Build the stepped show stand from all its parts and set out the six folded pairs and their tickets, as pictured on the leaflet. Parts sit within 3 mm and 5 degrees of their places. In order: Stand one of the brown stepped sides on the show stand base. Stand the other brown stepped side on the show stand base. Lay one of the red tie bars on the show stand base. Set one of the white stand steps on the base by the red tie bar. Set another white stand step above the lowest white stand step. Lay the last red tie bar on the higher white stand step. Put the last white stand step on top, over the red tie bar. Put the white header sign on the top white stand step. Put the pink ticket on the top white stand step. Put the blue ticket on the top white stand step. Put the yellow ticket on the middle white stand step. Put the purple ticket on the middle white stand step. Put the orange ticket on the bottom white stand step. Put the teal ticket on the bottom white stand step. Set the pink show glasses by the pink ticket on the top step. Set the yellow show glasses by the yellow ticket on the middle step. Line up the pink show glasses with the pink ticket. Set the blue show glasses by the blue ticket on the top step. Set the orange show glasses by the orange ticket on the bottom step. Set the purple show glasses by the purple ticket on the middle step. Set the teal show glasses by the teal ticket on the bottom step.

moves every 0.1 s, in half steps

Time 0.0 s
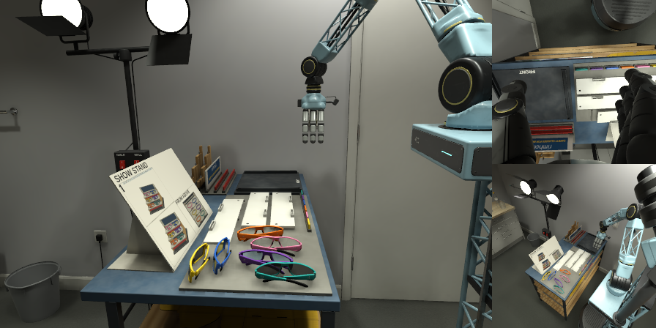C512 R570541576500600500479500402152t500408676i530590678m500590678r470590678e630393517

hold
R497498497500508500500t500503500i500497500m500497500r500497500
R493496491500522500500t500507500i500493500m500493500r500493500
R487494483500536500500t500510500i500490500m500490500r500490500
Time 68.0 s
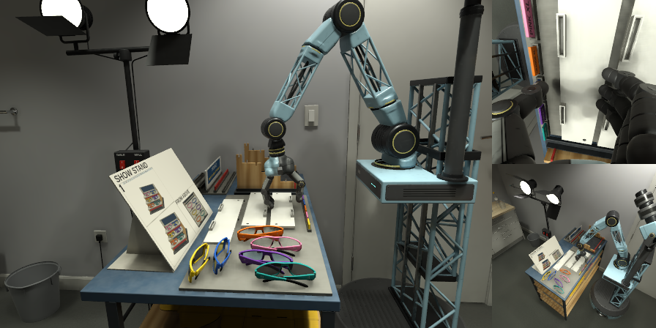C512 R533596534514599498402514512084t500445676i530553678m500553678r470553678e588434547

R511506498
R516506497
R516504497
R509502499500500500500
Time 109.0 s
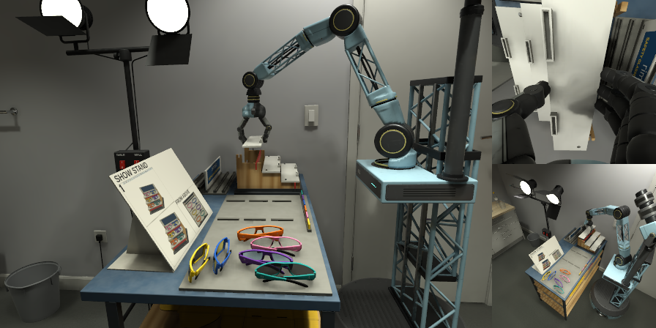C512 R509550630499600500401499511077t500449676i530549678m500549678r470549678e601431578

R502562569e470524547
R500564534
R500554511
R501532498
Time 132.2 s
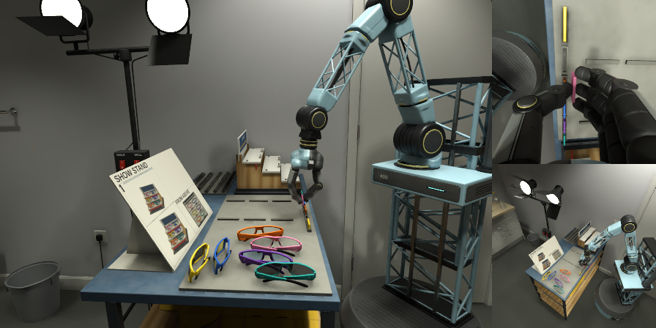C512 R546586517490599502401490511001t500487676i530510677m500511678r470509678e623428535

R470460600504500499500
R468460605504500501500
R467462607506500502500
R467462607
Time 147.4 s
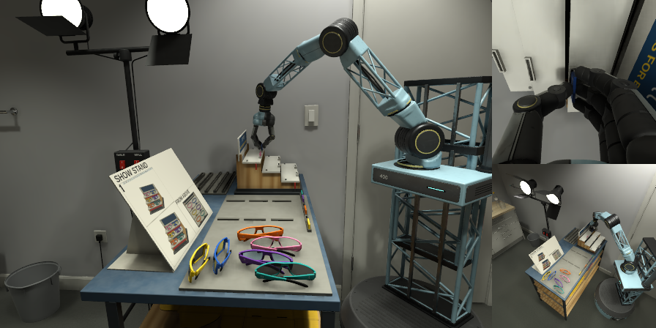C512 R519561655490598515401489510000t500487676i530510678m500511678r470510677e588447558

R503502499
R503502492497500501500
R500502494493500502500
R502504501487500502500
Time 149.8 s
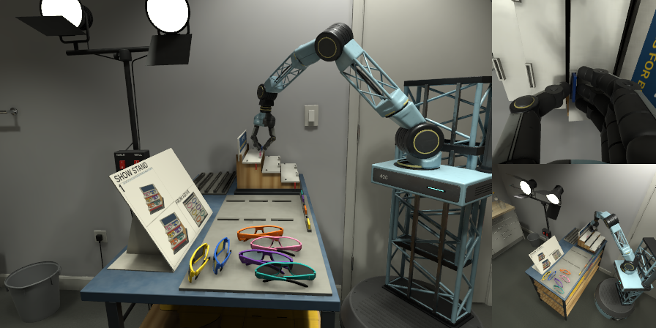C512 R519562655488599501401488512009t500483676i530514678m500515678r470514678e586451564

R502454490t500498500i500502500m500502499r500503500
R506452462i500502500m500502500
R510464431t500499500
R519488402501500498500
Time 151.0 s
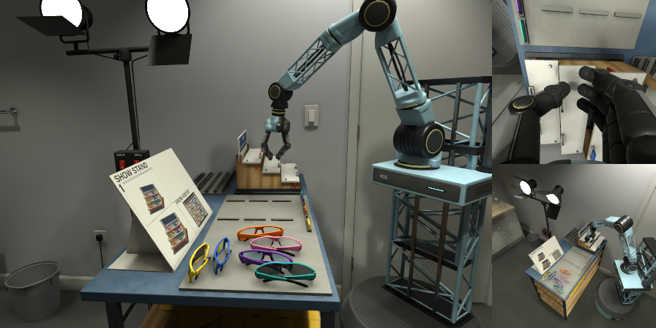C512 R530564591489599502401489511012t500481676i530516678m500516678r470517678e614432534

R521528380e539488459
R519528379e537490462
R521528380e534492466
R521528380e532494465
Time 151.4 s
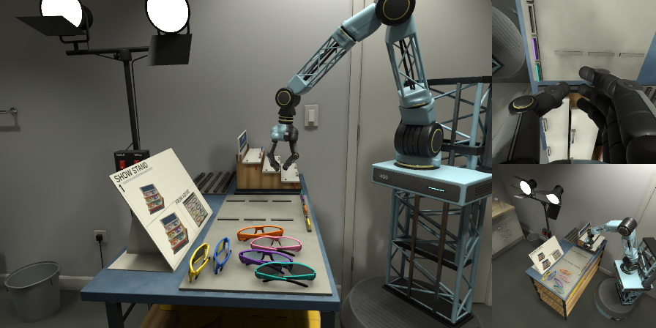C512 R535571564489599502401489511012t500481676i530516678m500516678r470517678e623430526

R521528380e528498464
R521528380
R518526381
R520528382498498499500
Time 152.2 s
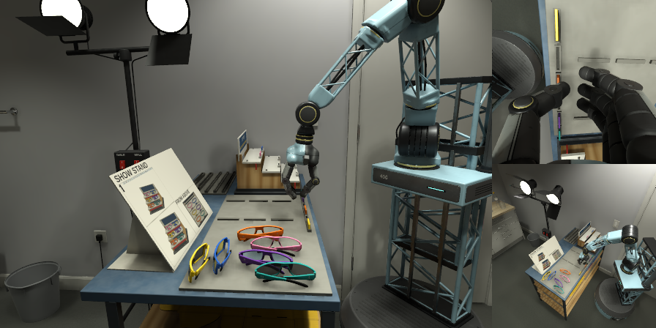C512 R544584511490599502401490510012t500481676i530516678m500516678r470517678e632432506

R518532394
R515530414
R511530434
R507532451
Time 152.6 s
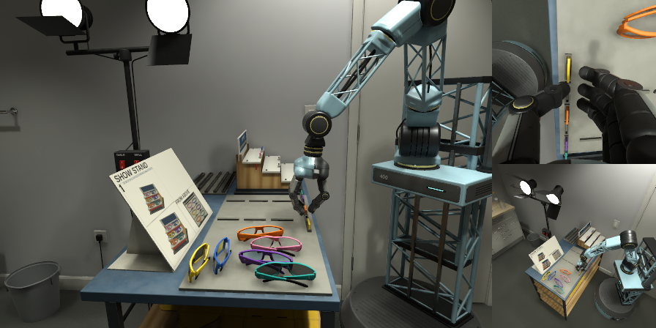C512 R547591494490599501401490510012t500481676i530516678m500516678r470517678e633436495

R506530466
R502516484
hold
hold
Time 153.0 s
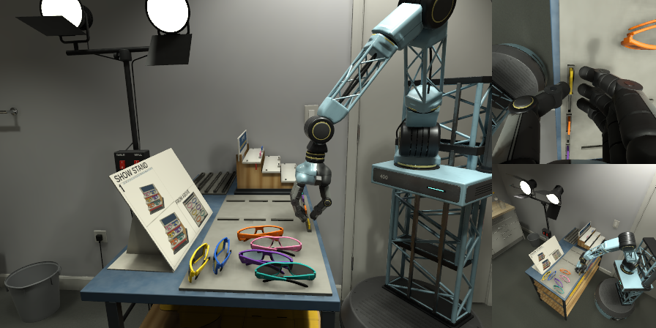C512 R547594490490599501401490510012t500481676i530516678m500516678r470517678e631439492

hold
hold
hold
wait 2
R502514501
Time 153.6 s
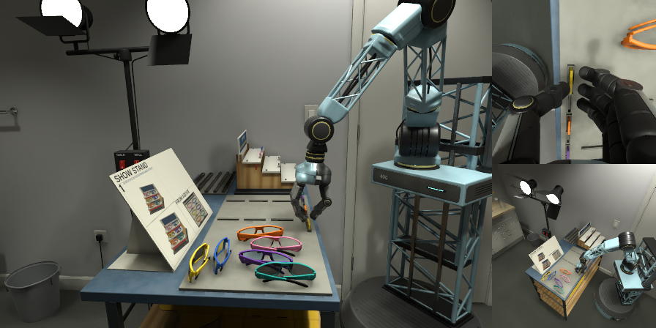C512 R547594490490599501401490510012t500481676i530516678m500516678r470517678e631438492

R502528501501498498500
R503532499
R503526499
R503516499
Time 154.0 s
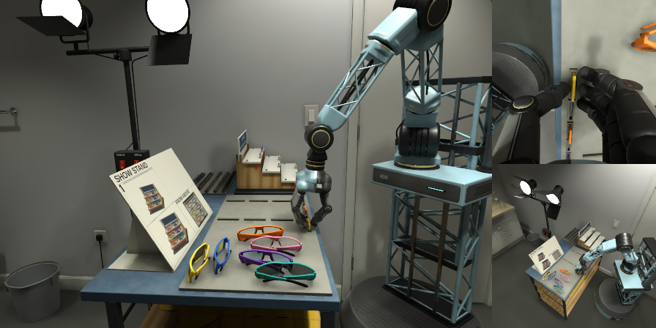C512 R548600490491600501401491509012t500481676i530516678m500516678r470517678e627441490

hold
R500500500
Rt500502500i500498500m500499500r500499500
Rt500505500i500495500m500495500r500496500
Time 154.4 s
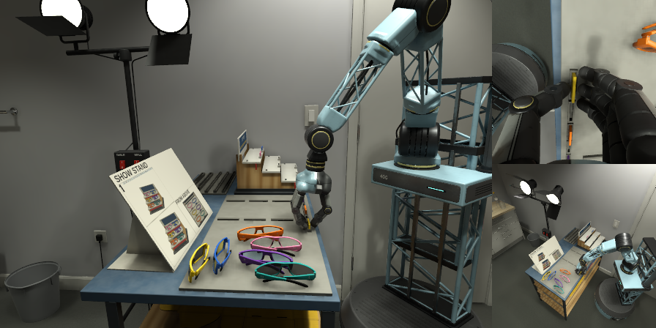C512 R548601490491600501401491509010t500482676i530515678m500516678r470516678e626441490

Rt500505500
Rt500505500i500495500m500495500r500496500
Rt500503500i500495500m500495500r500496500
Rt500500499i500495500m500499500r500496500
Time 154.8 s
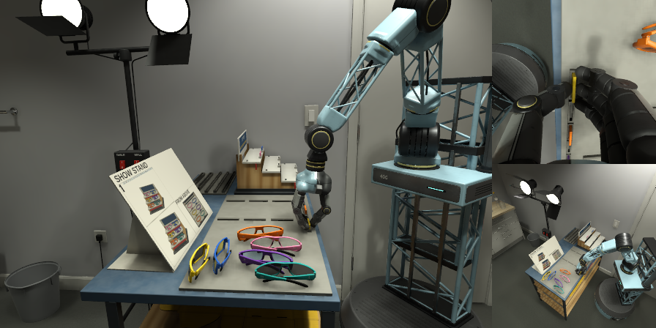C512 R548600490491600501401491509002t500485677i530510679m500511679r470511678e626441490

Ri500499500r500496501
Rt500502499i500499499m500499499r500501500
Rt500506498i500498499m500497499r500500499
Rt500509497i500496498m500496498r500499498
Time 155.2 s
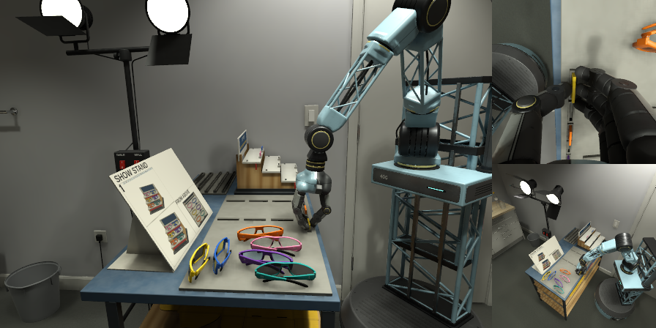C512 R548601490491600501401491510002t500486676i530510678m500511678r470510678e626441490

R500498500t500509497i500495498m500495498r500497499
R500484500
R500470500i500495498
R500464500
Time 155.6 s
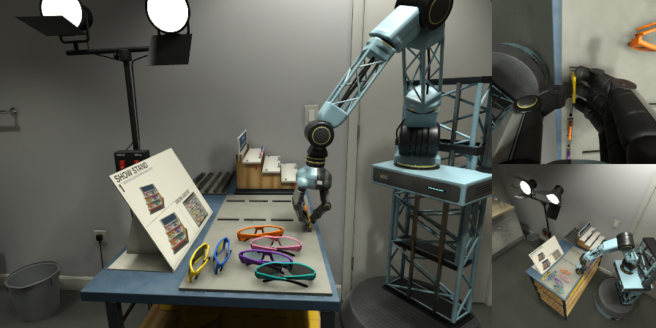C512 R548596490491600501401490509001t500487676i530509678m500511678r470510678e629440491

R500470500m500494498
R500482500
hold
hold
hold
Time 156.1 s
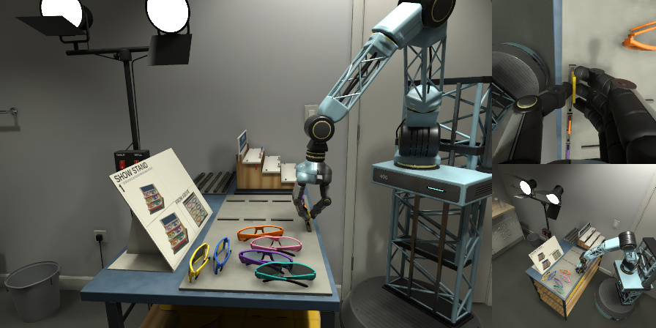C512 R548593490491600501401491509000t500487676i530509678m500511678r470510678e631438493

R499484521
R496470545502500501500
R495464579502502501500
R493466602504502499500
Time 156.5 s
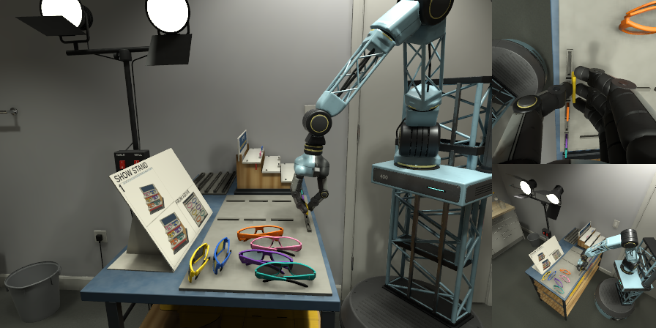C512 R547588500490599502401490510000t500487676i530509678m500511678r470510678e633435499

R492468616
R491470618504502499500
R490474620506502500500i500496499r500496498
R490476620506502500500
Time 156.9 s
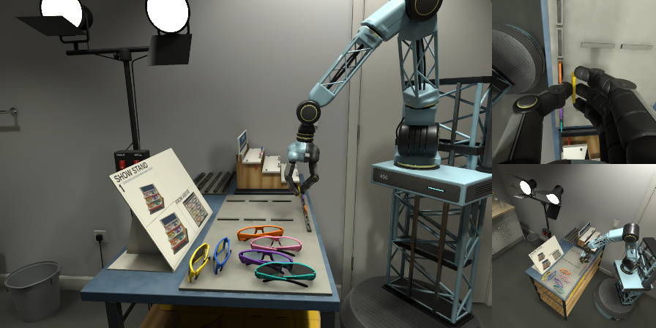C512 R545581526490599505401490511000t500487676i530509678m500511678r470510678e632430511

R490476620
R489476622506502500500e488494532
R492476621t500506498m500495499r500497499e487498525
R491476618506500500500t500507497m500495498e483498528
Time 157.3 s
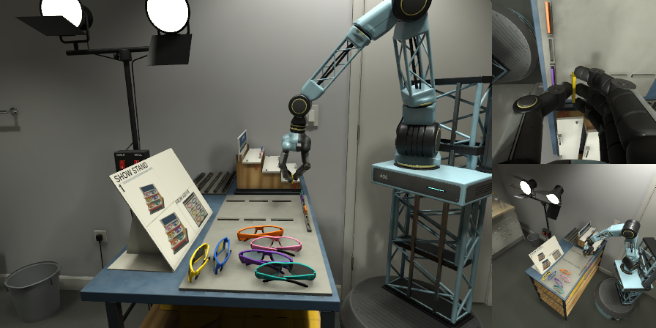C512 R543576552490599507401489511001t500487676i530509678m500511678r470509677e630428520

R489476622506502500500t500506498i500497499r500498499
R489476622506502500500m500496498
R491476618506502500500
R490478620506502500500t500507497m500495498r500497498
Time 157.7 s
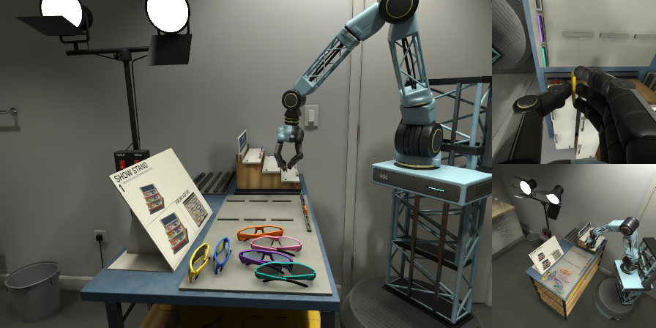C512 R541570579490599511401489512001t500487676i530509678m500511678r470510677e625428528

R490480620t500505498m500496499r500498499
R490484615504502499500t500506498
R493490602506502500500t500505498e460516517
R494496581m500495498r500497499
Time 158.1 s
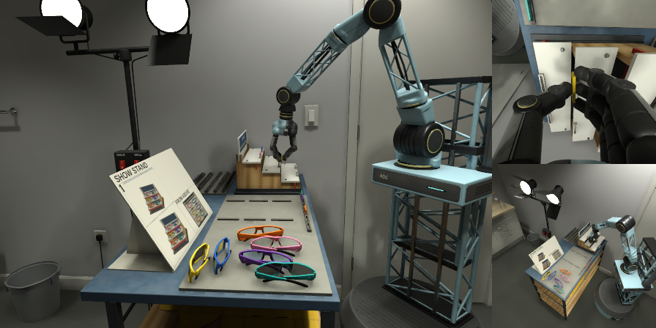C512 R539567604490599514402489513001t500487676i530509678m500511678r470510677e617431534

R495506560504500499500t500506498
R496514545t500505498
R496512522
R500504506r500498499
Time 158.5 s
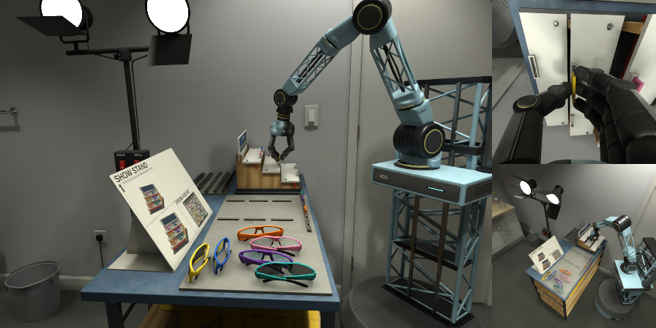C512 R538569614491598515401489513001t500487676i530509678m500511678r470510677e611433537

hold
hold
hold
hold
R499506497
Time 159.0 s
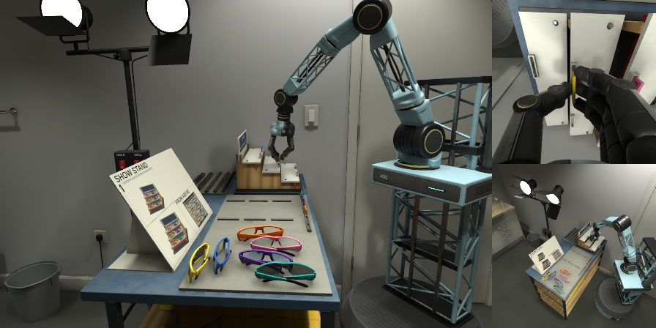C512 R538569614491598516401488513001t500487676i530509678m500511678r470510677e611433537

R497514497499500502500
R499514497
R500510500
R496506501
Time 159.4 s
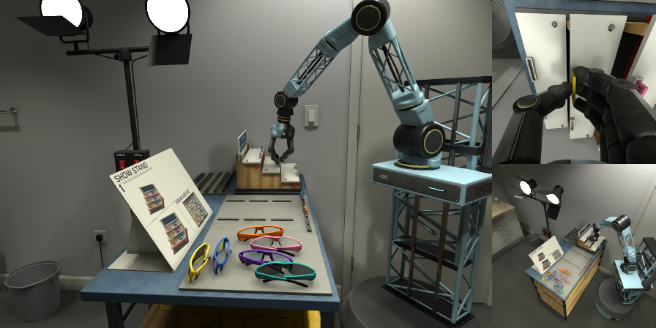C512 R537572614490598516402488513001t500487676i530509678m500511678r470510677e609434538

R492506499
R496506499
R503504497t500506498r500496499
R504502495498500499500t500505498i500498499
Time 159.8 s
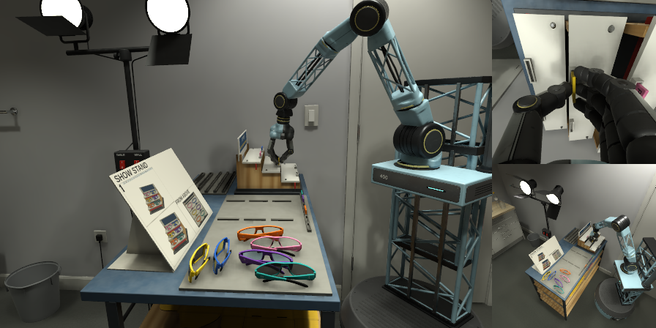C512 R537573613490598515402488513001t500487676i530508678m500511678r470510677e609434538

R500502494496500501500r500497499
R498504499487500502500
R502506505480500501500
R501508509482500502500
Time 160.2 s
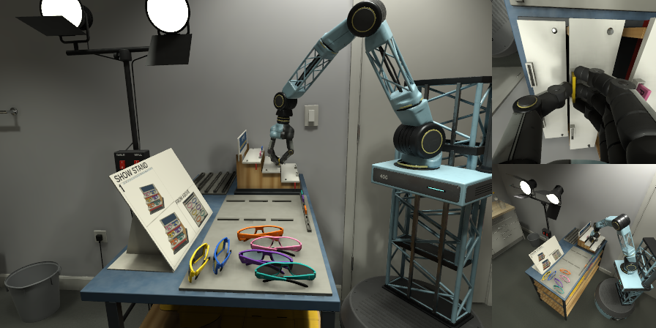C512 R537574614489599505402489514001t500487676i530509678m500511678r470510677e608434543

R500506506489500502500
R501504503
R501504503
R500504500
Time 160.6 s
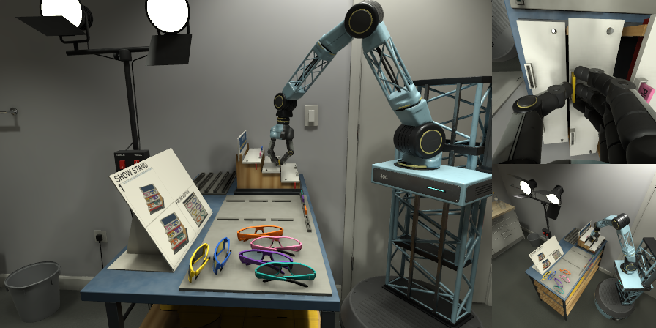C512 R537575614489599502402488514001t500487676i530509678m500511678r470510677e607435546

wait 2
Rt500503499i500499499m500498499r500499499
Rt500501500i500499500m500499500r500499500
Rt500499500i500501500m500501500r500501500
Rt500499500
Rt500499500i500501500m500501500r500501500
Rt500498500i500502500m500501500r500502500
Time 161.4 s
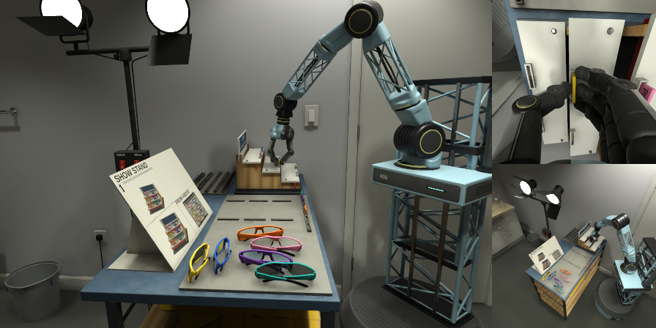C512 R537575614488599502402488514004t500485676i530510678m500512678r470511677e607435546

Rt500496500i500504500m500503500r500504500
Ri500503500r500503500
Rt500499500i500503500
Ri500502500
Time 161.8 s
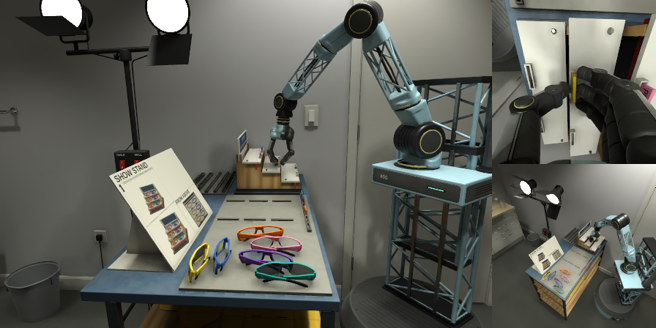C512 R537575614488599502402488514009t500482676i530513678m500515678r470514678e607435546

R501488498
R501468498
R505454487t500499500i500502500m500502500r500502501
R511454466
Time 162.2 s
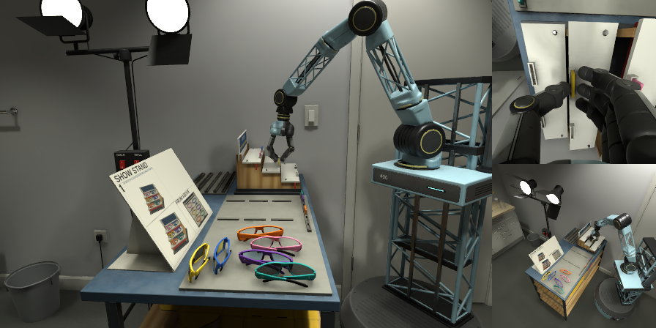C512 R537569613488599502402488514010t500482676i530515678m500515678r470515678e611432545

R519474437498498499500
R527508410r500501500
R530534396501498498500e538486467
R531544392e529492466
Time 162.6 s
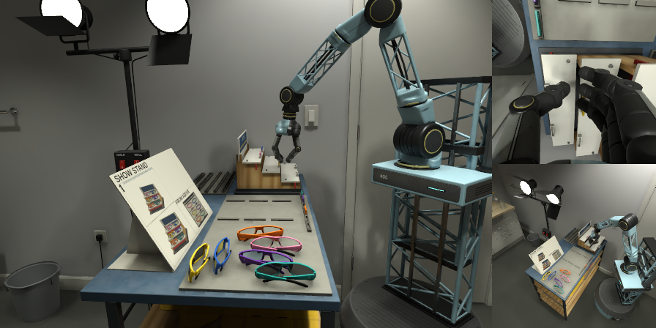C512 R543569595489599502402489513012t500482676i530516678m500517678r470516678e622428540

R530548394500498500500e523494472
R531550398498498499500
R530550400498498499500
R528552406
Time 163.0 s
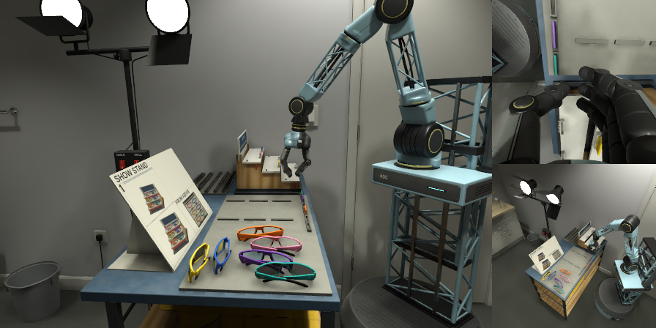C512 R549580572489599502401489512012t500482676i530516678m500517678r470516678e626427533

R525548420498498499500
R520542433
R515538448
R511538464
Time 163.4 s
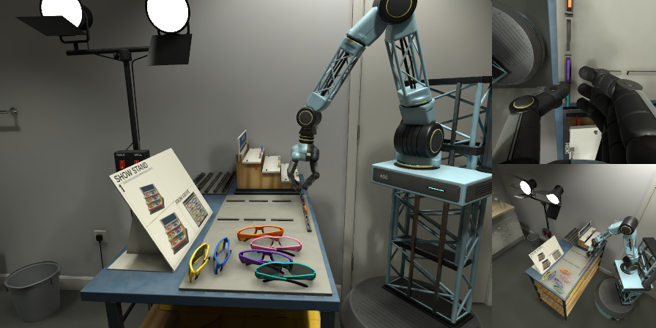C512 R554590557489599501401489511012t500482676i530516678m500517678r470516678e624428528

R506530479
R503512492
hold
hold
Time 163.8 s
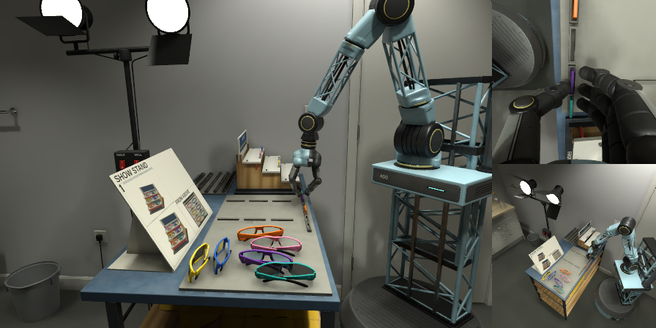C512 R555594554489599501401489511012t500482676i530516678m500517678r470516678e622430527

hold
R501512498
R501524498
R500528500
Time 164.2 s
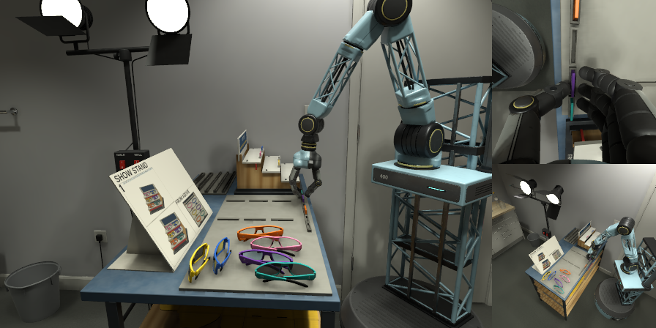C512 R555597554489599501401489511012t500482676i530516678m500517678r470516678e619431527

R500524500
R502514501
R500506500
R500500500
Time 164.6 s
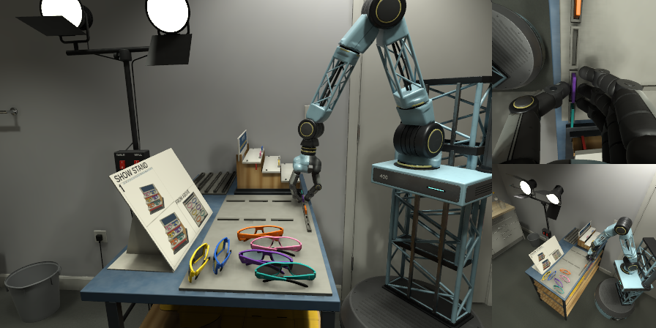C512 R555600554489599501401489511012t500482676i530516678m500517678r470516678e615432528

Rt500503500i500498500m500497500r500498500
Rt500506500i500494500m500494500r500495500
Rr500495500
Rt500506500i500494500m500494500r500494500
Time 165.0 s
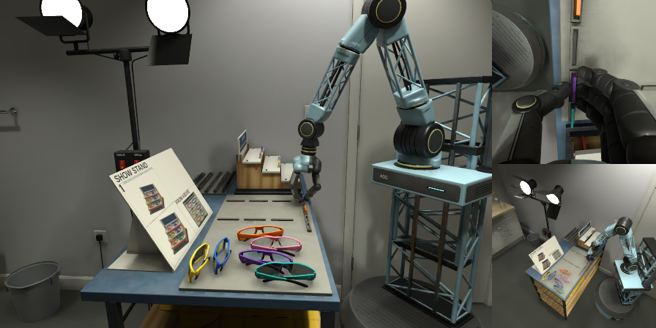C512 R555600554489599501401489511004t500486676i530512678m500513679r470513678e616432528

R500496500t500503500i500495500m500497500r500494500
R500484500t500503499i500499500m500498499r500499500
R500472500t500506497i500498499m500497498r500499499
R500466500t500509496i500497498m500495498r500498498
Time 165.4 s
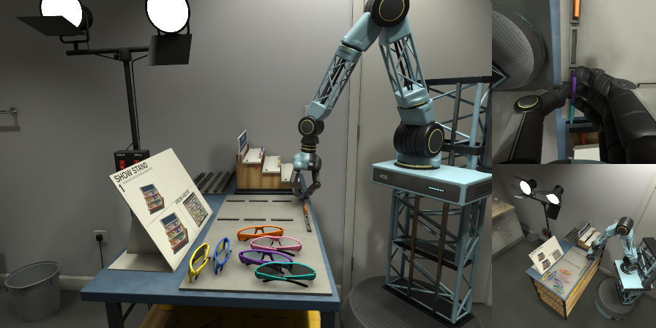C512 R555597554489599501401489511002t500487677i530510679m500512679r470511679e619431528

R500470500t500509496m500495498r500497498
R500482500t500509496i500496498m500494498r500496498
R500494500
hold
